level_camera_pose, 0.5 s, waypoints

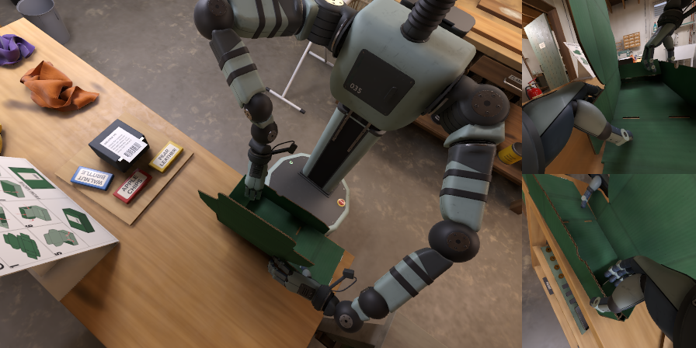R 76 745 325, 10 99 9, -25 11 -96, 43, tips 13 11 105, 18 67 105, 3 67 105, -10 67 102. L 164 777 111, -23 67 71, 94 35 -3, 75, tips 14 1 104, 18 -83 106, 3 -89 105, -11 -90 102. Base. Camera 805, 10 89 44, 99 -11 0
R519686331510599509475511404043t500500500i500500500m500500500r500500500 L541694278477567571594535497075t500500500i500500500m500500500r500500500 B500500500

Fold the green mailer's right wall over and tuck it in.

R517686330510599508478510403043t500501500r499501500 L541695278477567571593535497073t492504499i501509501
